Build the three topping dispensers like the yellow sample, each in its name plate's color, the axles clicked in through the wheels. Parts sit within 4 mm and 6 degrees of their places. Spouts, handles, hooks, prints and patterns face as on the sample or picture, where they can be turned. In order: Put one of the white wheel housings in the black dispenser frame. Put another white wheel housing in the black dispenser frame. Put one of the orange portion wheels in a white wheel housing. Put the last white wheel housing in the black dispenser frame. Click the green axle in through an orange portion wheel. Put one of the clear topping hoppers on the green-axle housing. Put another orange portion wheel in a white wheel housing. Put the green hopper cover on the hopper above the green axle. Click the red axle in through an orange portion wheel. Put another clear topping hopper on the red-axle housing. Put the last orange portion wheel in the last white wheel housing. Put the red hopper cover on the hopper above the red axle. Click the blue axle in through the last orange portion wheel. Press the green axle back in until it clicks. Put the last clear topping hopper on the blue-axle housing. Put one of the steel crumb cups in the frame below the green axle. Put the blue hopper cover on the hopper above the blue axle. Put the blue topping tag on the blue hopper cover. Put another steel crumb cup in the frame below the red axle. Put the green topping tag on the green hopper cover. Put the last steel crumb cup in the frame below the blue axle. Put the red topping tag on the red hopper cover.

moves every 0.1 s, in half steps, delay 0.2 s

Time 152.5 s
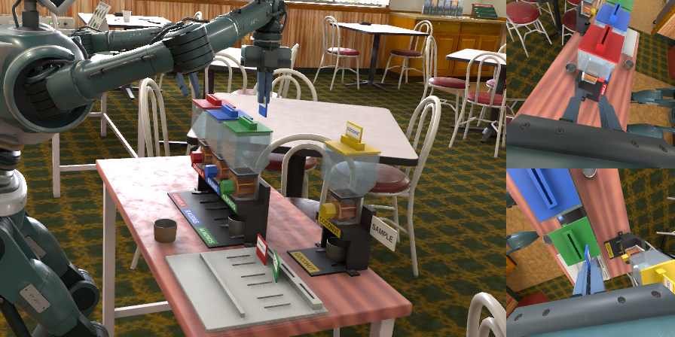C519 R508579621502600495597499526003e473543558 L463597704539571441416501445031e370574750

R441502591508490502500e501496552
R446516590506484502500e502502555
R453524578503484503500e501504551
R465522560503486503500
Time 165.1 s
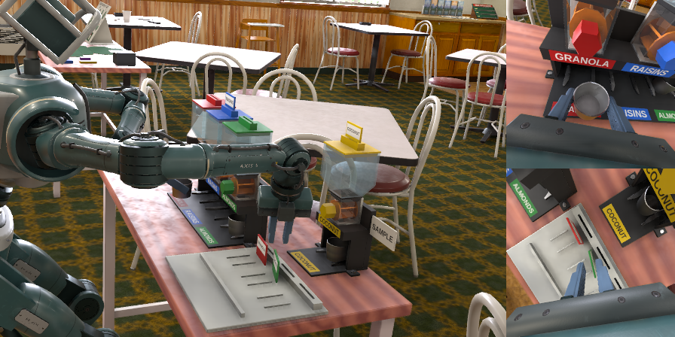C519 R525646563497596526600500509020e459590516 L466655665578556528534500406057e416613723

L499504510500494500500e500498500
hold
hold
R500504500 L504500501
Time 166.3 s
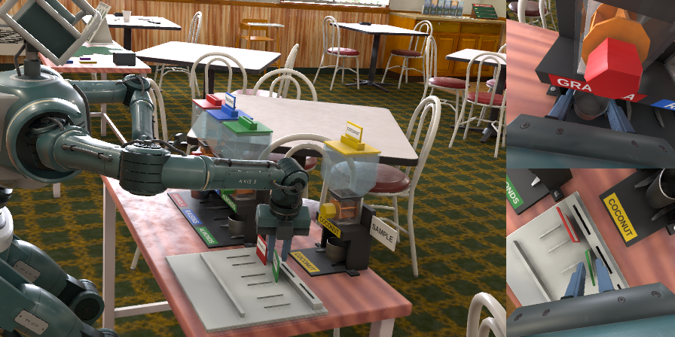C519 R526658562498597526600500510020e459594516 L481658674576556533540500408057e417602723

L511512505
hold
hold
hold
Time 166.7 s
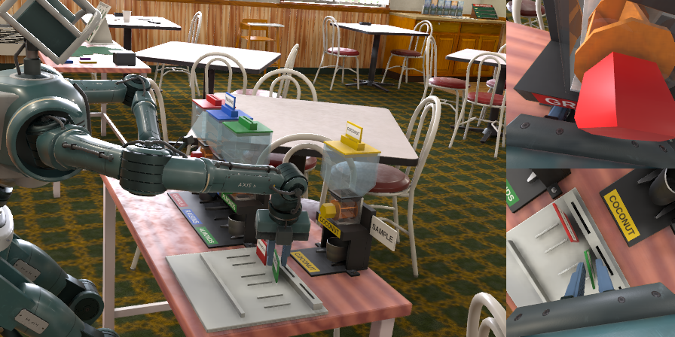C519 R526659562498597526600499510020e460594516 L483659675576556533540500408057e417603723

R500500500500498500480 L500502500500500500512
hold
L500500500
hold
hold
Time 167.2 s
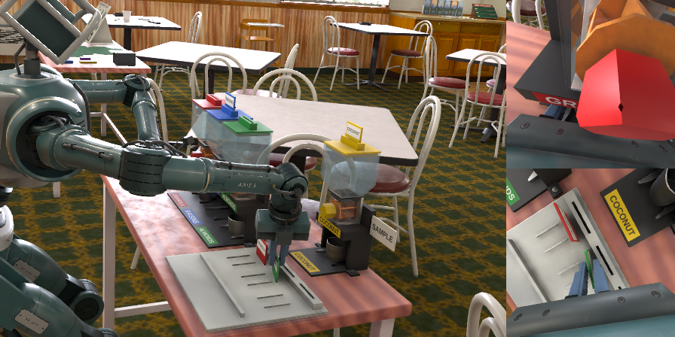C519 R526659562498597526599499511004e460594516 L483660675576556533540500408069e417603723

hold
R500486500 L489498495
R500466500500502500500 L471494487
R494440498500506500500 L449488476
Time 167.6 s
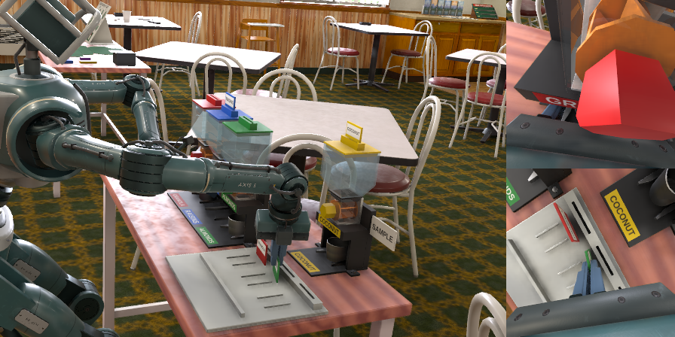C519 R526658562498597526599499511003e460594516 L483659675576556533540500408069e417603723

R486418492500510500500 L432484469
R474404488500516500500 L424474467e515474484
R467400486500522500500 L432456469
R464398495502522501500 L453432475502502501500e513418479
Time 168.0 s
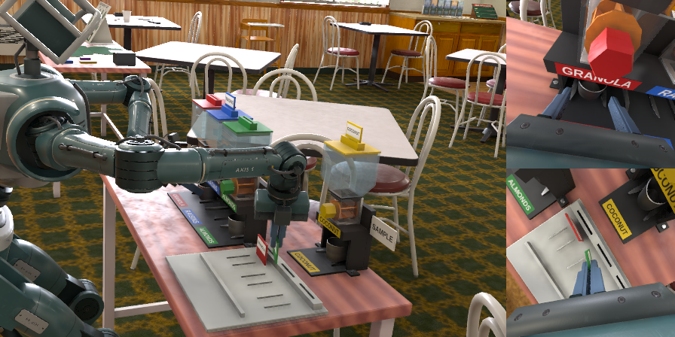C519 R522639560501597526600499501003e456591513 L468654668576556533540499408069e418602722

R465398512504514501500 L476412484e500410485
R468396530506506502500e495474503 L493394489500504500500e484418499
R472400546508500502500e505466512 L502390492500504500500e474432511
R472402556510494501500e513464521 L504386493501504498500
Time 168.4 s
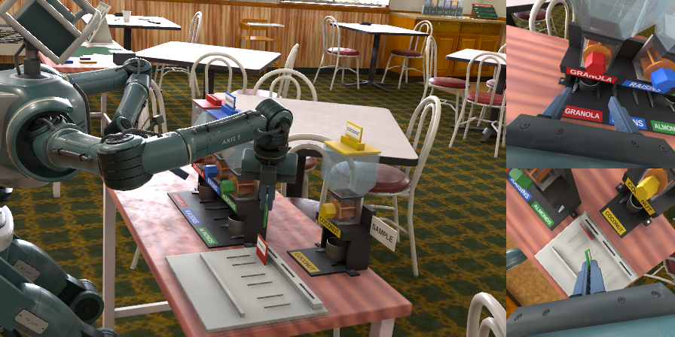C519 R516621562503596528600499492003e452587510 L463638665577556531538500407069e418586720

R475406561513490500500e515462526 L505386491501504498500
R478408564513488500500 L506388494501504498500
R479408569510488501500 L506388494501504498500
R479416575508484500500 L506388494501504498500
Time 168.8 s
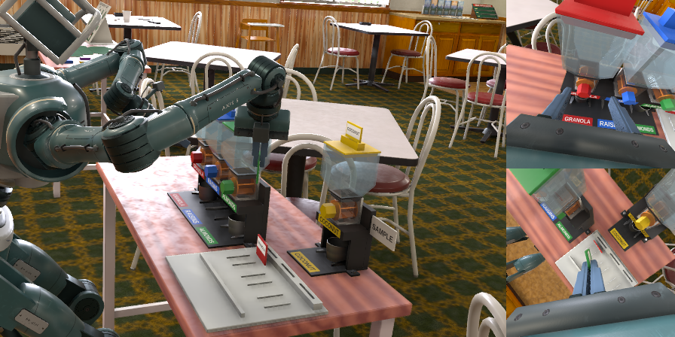C519 R511600575501594535600500498003e455579515 L463615664578555529535500406069e412573721

R479424583506480500500 L506386494501506498500
R481440590502476501500 L514394496500512500500
R482458599496474501500e528452580 L530404499499524502500e465480519
R487478605488470498500e527454592 L543424503499532502500
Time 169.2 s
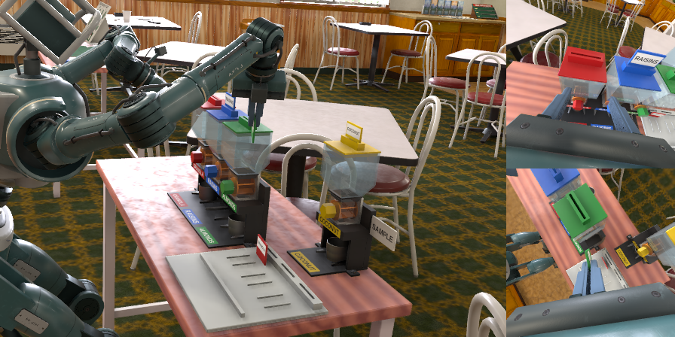C519 R506583594494592538599500514003e460570527 L465589662580555523528500404069e406564722

R491494606485468495500e527462598 L548446506500538500500e484528533
R494504594485470495500e522474594 L550468509499540502500
R497506572489478495500e513482573 L550482509499538502500
R497504545493486496500 L548488508499538502500
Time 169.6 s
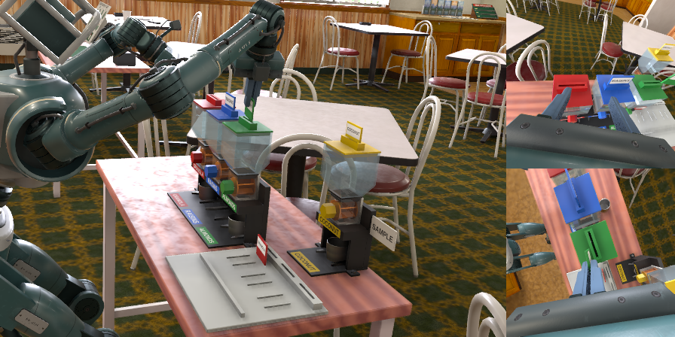C519 R504582615489596526594501535003e466562547 L475579664582557501501500400069e402568728

R499502518 L548492508501540502500
L548498508501540502500
L548500508501540502500
L545504510501538502500
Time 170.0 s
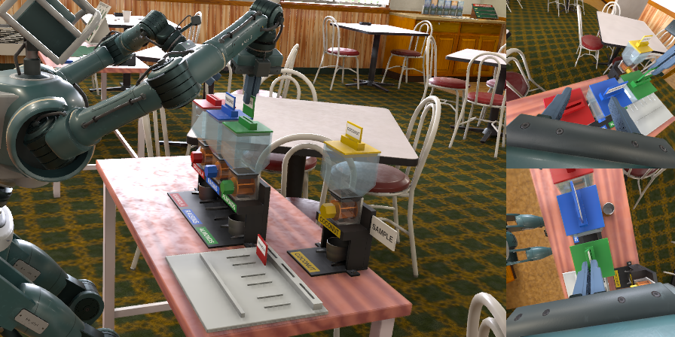C519 R504583619490597524592500539003e467561553 L484577665579559481477500403069e402575732

L545504511501538502500
L545504511501540502500
L545504510502540501500
L545504510504538501500
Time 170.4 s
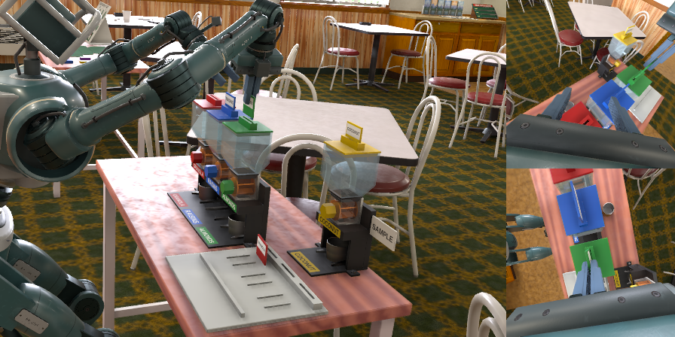C519 R504583619490597524592500539003e467561553 L495578667567561458447500415069e406582731

L545502511504538501500
L542502513503538503500
L544504513503540503500
L542512513504538501500
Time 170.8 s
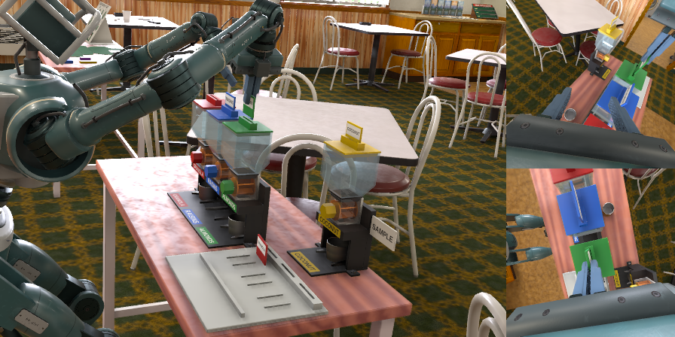C519 R504583619490597524592500539003e467561553 L504579670551564442425500433069e414584724

L541528517502536499500
L534550519501532498500
L526578518498526499500
L516600517498518499500
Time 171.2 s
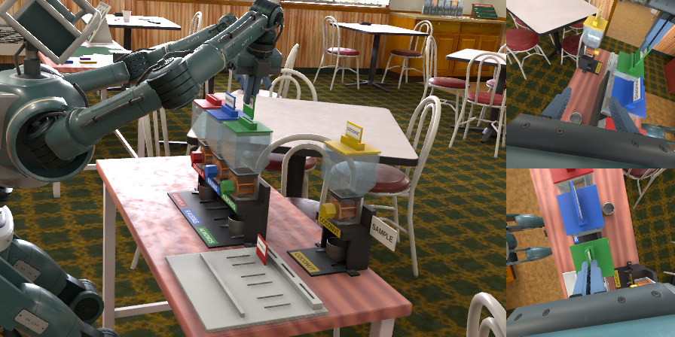C519 R504583619490597524592500539003e467561553 L511586672535564431411500455069e424583710

L507610517499510498500
L502610515497506497500
L496612513
L495610511496500499500
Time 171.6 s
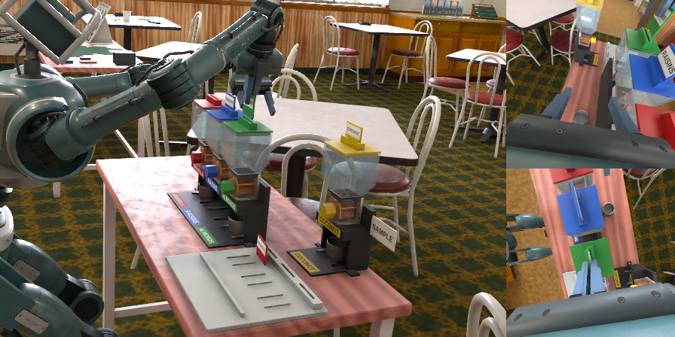C519 R504583619490597524592500539003e467561553 L513609676530562427407500462069e425596712

L493610510496498499500
L493610510494498498500
L493608510
L493598508497500497500
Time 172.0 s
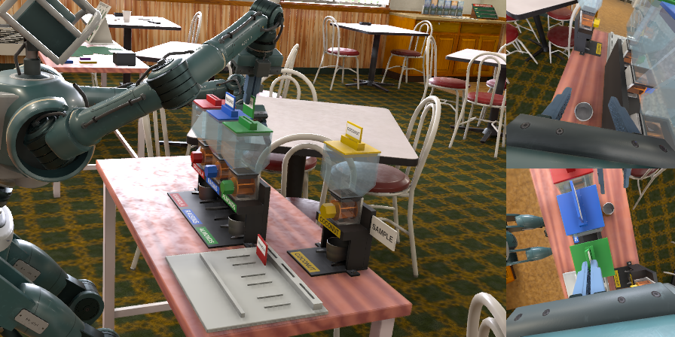C519 R504583619490597524592500539003e467561553 L512630678531560426408500461069e421611717

L496578507497500497500
L496554505
L498526501
hold
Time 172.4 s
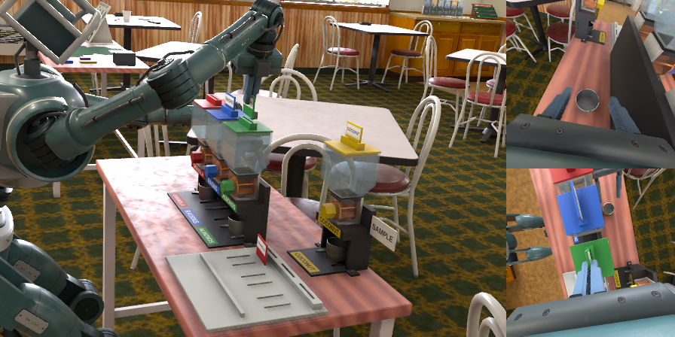C519 R504583619490597524592500539003e467561553 L511647679532557424408500461069e418620718

hold
R500510500500498500500 L503512497500500500510
R501518498 L507524490
R501522498 L509534484499498502500
R501520498502500501500 L507534483
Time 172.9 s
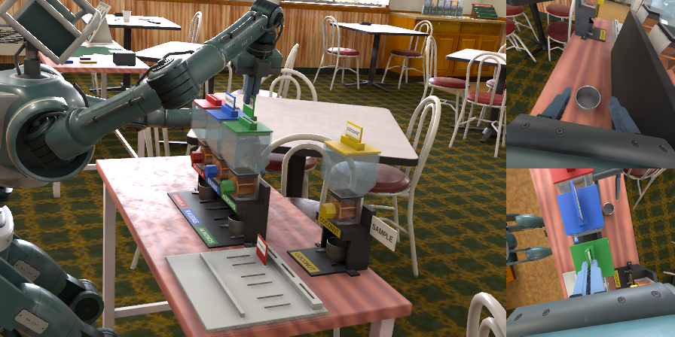C519 R504584619490597524592500540003e467562552 L511650678532557424408501461078e419622717

R500522500 L507534485
R500522500 L507534485
R500514500 L507532485
L506526487
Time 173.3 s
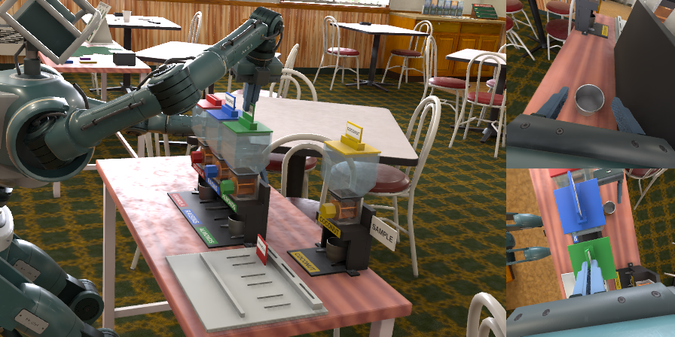C519 R504589619489596525592500540003e468564550 L513657675532557425408500460079e420624713

L504516493
hold
hold
hold
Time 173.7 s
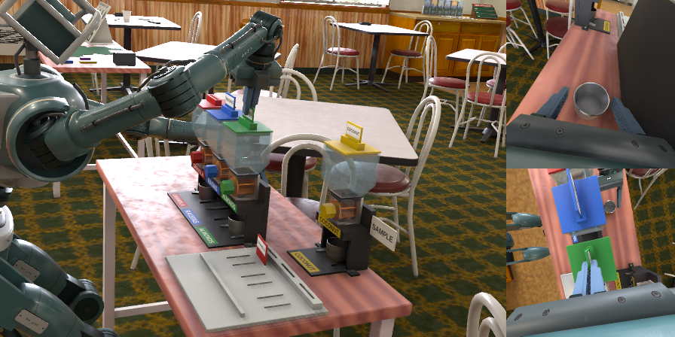C519 R504589619490596525592500540003e468564549 L514661673532557425408500460079e421626711

R500502500500500500511 L500500500500500500470
hold
hold
hold
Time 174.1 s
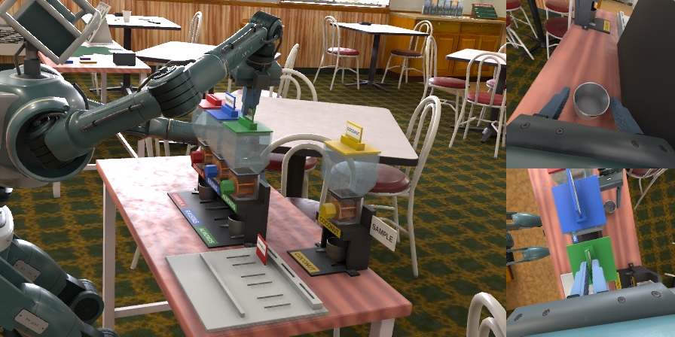C519 R504590619490596524592500540014e468564549 L514661673532557425408500461061e421626711

hold
hold
R502488499 L500486500
R503468497 L499464502
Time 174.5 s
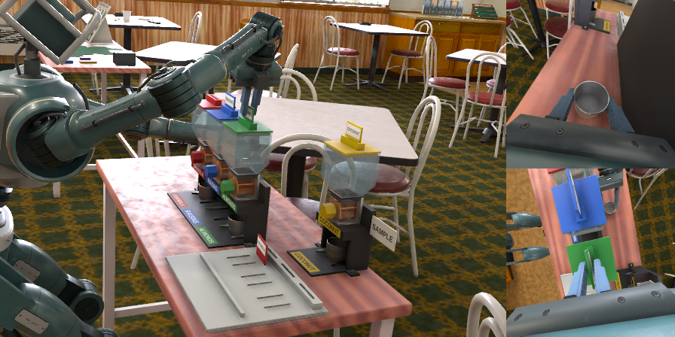C519 R504589619490596525592500540014e468564549 L514661673532557425408500460055e421626711

R503446490 L502436507498498499500
R506432479502500501500e487470517 L502414515495492496500
R515448458505502504500 L501398525491488495500
R524488434511506505500 L501390532489484495500
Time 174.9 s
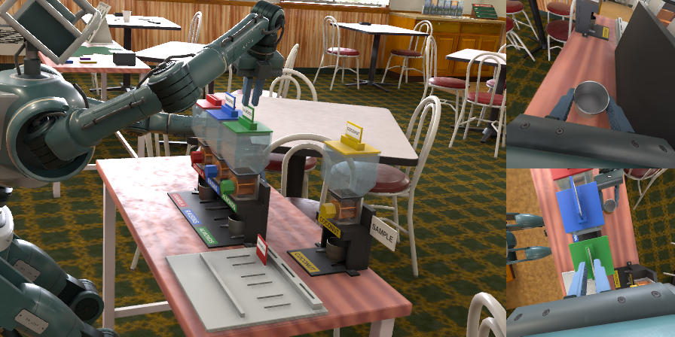C519 R506578615489596525592500539014e467561552 L514647675536555425410500457055e420622715

R531530419515508507500 L504388535489482495500
R533556418517508507500 L504388535489482495500
R527572431513506504500e494550425 L504386537490482493500
R521586444511504503500e493550433 L504388537490482493500
